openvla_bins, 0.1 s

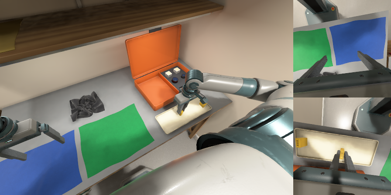R 207 80 738, 0 61 79, -87 39 -30, 18. L -418 205 492, 0 61 79, -88 37 -29, 128. Base. Head -28 52. Camera 1474, 0 -61 -79

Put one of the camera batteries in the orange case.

128 128 128 128 128 128 28 128 128 128 128 128 128 255 128 128 128 128 128
